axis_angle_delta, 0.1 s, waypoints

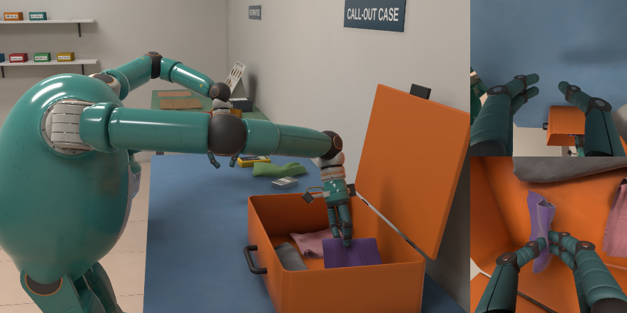R 643 -295 889, 9 -42 -90, 5 91 -42, 0, tips 0 -12 146, 12 5 146, -12 5 146. L 420 251 934, 1 -34 -94, 100 1 1, 30, tips 0 24 146, 12 -23 147, -12 -23 146. Base. Camera 231 -1382 1419, 13 95 -27, 99 -14 -1

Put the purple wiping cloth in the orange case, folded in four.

right position: 0.0 1.3 -0.9; rotation: 0.13 -0.06 0.99 0.8; thumb: 0.0 2.3 -1.2; index: 0.0 -1.7 -0.8; middle: 0.0 -1.6 -0.8
left position: 0.0 -0.1 0.0; rotation: 0.96 0.01 -0.28 0.5; gripper: 3.0; thumb: 0.0 0.1 0.0; index: 0.0 0.0 -0.1; middle: 0.0 0.0 0.0
base: 0.0 0.0 0.0
